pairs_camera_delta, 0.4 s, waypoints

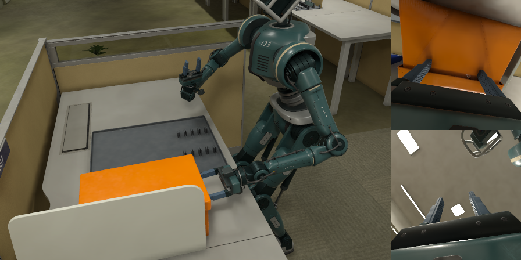R -12 -326 1694, 13 -68 -73, 84 -31 44, 60. L 26 202 1252, -96 25 -12, 24 49 -84, 110. Base. Camera 949, -4 -85 -53

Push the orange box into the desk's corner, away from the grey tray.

R: position x=-1 y=+0 z=+0 | L: position x=-62 y=+16 z=-22 rotation rx=-0.1 ry=-0.3 rz=+0.0 grip=-1 | base forward=+0 left=+0 turn_left=+0.0
